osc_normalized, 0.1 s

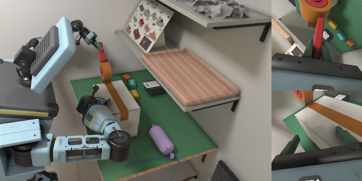R 418 125 1051, 52 72 -46, 82 -58 3, 110. L 522 432 1208, 62 -45 -65, -2 81 -58, 22. Base. Camera 149 -892 1861, 36 73 -58, 92 -39 7

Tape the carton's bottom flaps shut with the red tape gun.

[0.000, 0.000, 0.000, 0.000, 0.000, 0.000, -0.99, 0.003, -0.006, 0.002, 0.000, 0.000, 0.000, 1.00, 0.000, 0.000, 0.000]
